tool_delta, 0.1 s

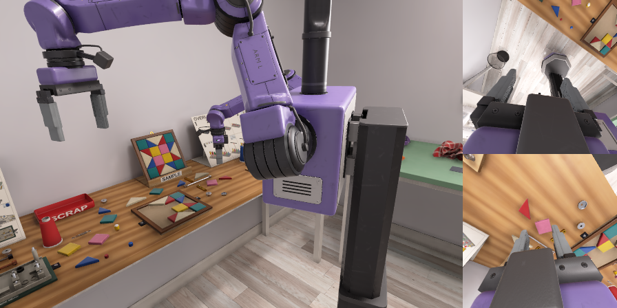R -78 456 1241, 0 100 0, 9 0 -100, 48. L -318 127 568, 0 100 0, 45 0 90, 94. Base. Camera 577, -2 33 94, 100 5 0

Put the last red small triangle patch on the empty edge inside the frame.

R523460527500500507500 L500500500 B500500500
